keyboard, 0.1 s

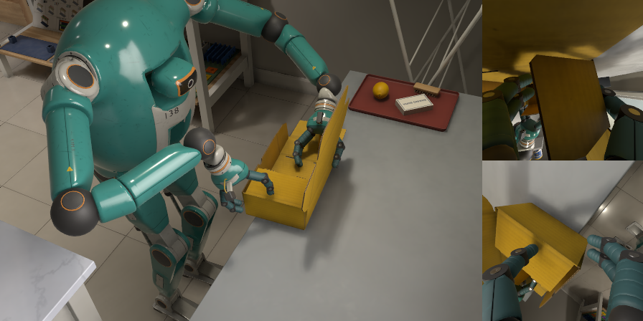R -48 957 895, 44 89 10, -89 45 -7, 72, tips 0 -45 146, 12 43 146, -12 45 146. L 128 1001 1060, -23 47 -85, 92 -18 -35, 86, tips 0 52 145, 12 -51 146, -12 -51 147. Base. Camera 1835, -6 68 73, 100 8 0

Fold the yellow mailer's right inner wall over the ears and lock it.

R> f1 s1 k2 q1 l1 thumb 0 4 -1 L> z3
